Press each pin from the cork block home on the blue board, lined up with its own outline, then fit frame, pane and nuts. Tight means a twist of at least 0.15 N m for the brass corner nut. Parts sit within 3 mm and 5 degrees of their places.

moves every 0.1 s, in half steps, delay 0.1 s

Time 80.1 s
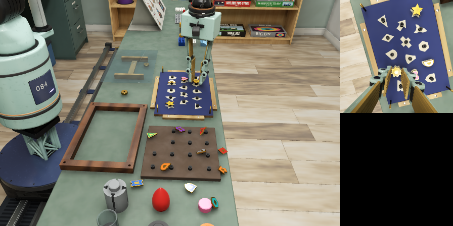C537 R528637491499600498410500543028e454462507

hold
hold
R500520500
R500522500
R500520500
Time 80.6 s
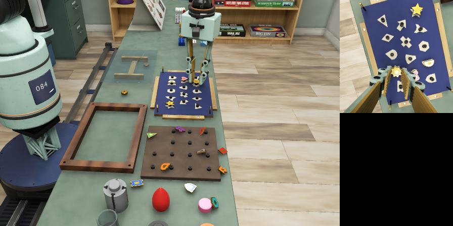C537 R528638491499600498410500543028e455463507

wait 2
R500510500
R500504500500498500510
R500504500500498500507
hold
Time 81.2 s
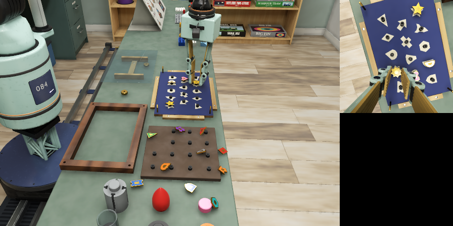C537 R528638491499600498409500542029e455463507

hold
R500496500
R501476498
R499458493500504500500
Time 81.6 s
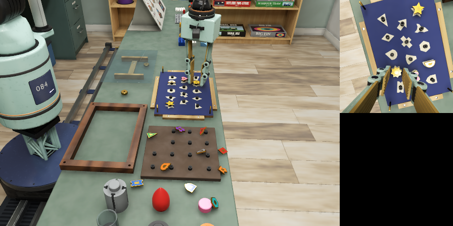C537 R528637491499600498409500542035e454462507

R483448467500526500500
R469454438500548500503
R459472419501562498500
R458492416501568498500
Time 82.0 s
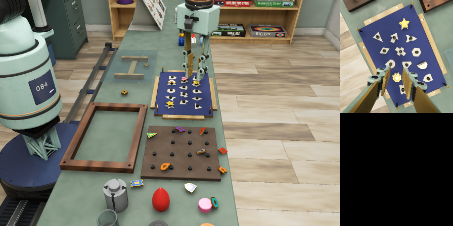C537 R522627480500600499427501568038e446455501

R459502419500570500500
R462500422499570502500
R463500427499570502500
R464500429497570501500
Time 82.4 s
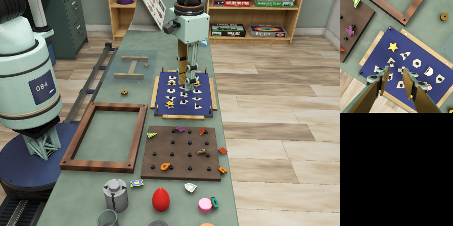C537 R514627462500600500473500596038e441454490

R464500429497570501500
R466500430497570501500
R466500430497570501500
R465500432497568501500
